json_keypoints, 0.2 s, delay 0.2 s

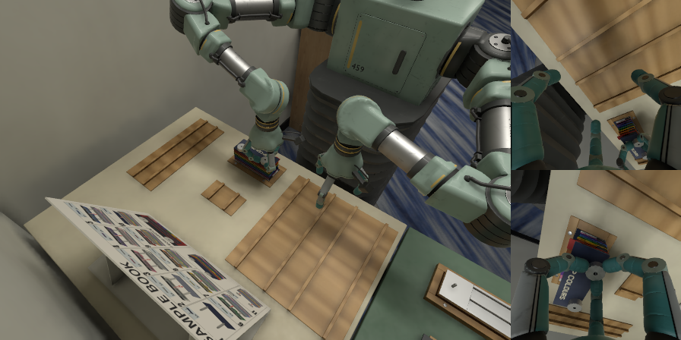R 372 -137 62, 0 0 -100, 100 -5 0, 22, tips 0 -19 133, 16 9 133, -16 10 132. L 351 72 102, 0 0 -100, 100 4 0, 110, tips 0 63 147, 55 -31 147, -55 -32 147. Base. Camera 820 204 708, -49 -41 -77, -65 76 1
{"right": {"points": [372.2, -136.6, 181.8, 351.0, -136.2, 61.8, 393.3, -138.2, 61.8], "thumb": [0.0, -19.5, 132.6], "index": [16.4, 9.4, 132.5], "middle": [-16.0, 10.5, 132.3]}, "left": {"points": [351.6, 71.7, 222.2, 416.2, 74.5, 102.0, 286.0, 68.7, 102.5], "thumb": [0.0, 63.4, 146.9], "index": [54.7, -31.5, 146.5], "middle": [-54.5, -31.6, 146.7]}, "base": [0.0, 0.0, 0.000]}

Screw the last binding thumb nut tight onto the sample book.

{"right": {"points": [372.1, -136.8, 181.5, 365.6, -125.6, 61.5, 377.6, -147.7, 61.4], "thumb": [0.0, -11.9, 128.7], "index": [7.1, 4.1, 126.3], "middle": [-8.4, 3.9, 126.8]}, "left": {"points": [351.5, 71.6, 222.2, 416.5, 74.4, 102.0, 285.6, 68.6, 102.5], "thumb": [0.0, 63.6, 146.9], "index": [55.0, -31.7, 146.5], "middle": [-54.8, -31.9, 146.6]}, "base": [0.0, -0.1, 0.000]}
